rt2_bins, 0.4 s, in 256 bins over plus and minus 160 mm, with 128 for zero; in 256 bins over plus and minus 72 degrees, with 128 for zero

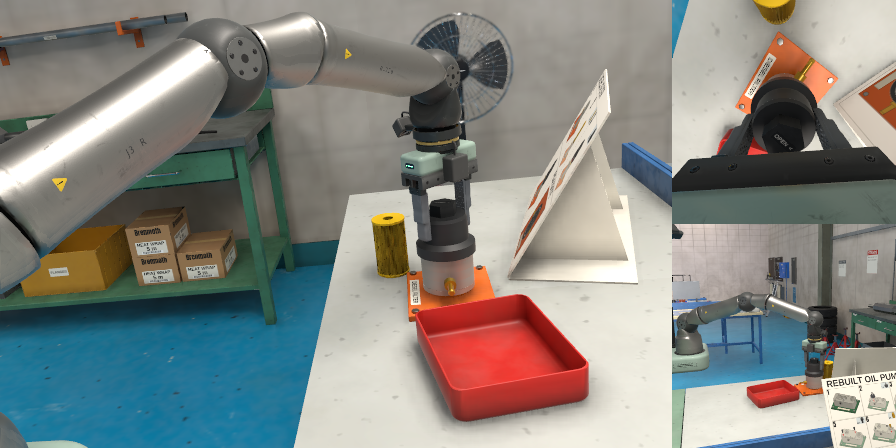R 614 -426 969, 0 0 -100, 64 -77 0, 70. Base. Camera -326 -389 1315, 94 13 -33, 9 -99 -13

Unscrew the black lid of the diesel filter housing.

0 128 128 128 128 128 212 116 128 128 128
